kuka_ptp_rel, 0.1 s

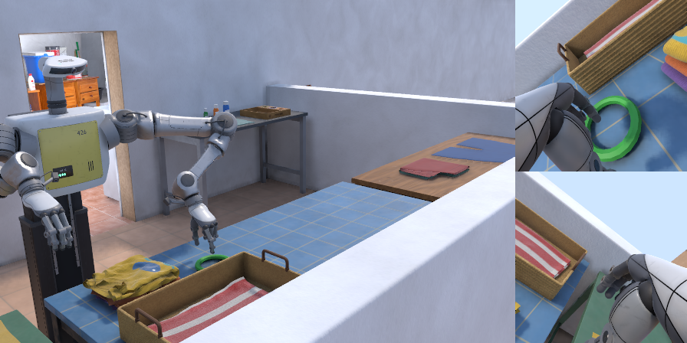R joints 118 81 -143 144 18 -54 117, 542 -257 262, 17 0 -98, 98 0 17, 69, tips 12 9 134, 25 93 135, 7 94 135, -12 94 131. L joints 59 74 -101 134 10 -62 105, 509 258 62, 0 0 -100, -100 0 0, 49, tips 11 -7 133, 16 -97 136, 7 -47 80, -11 -44 72. Torso joints 748. Base. Camera 1817 -759 810, -68 68 -28, 71 70 -3

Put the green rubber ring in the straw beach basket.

L: PTP_REL {A1 -0.14, A2 -0.11, A3 0.00, A4 -0.15, A5 -0.13, A6 0.03, A7 0.04}
L: GRIP(35.6)
L: SET_thumb({thumb_x 1.6, thumb_y -3.5, thumb_z -3.4})
L: SET_index({index_x 0.0, index_y 3.6, index_z -3.2})
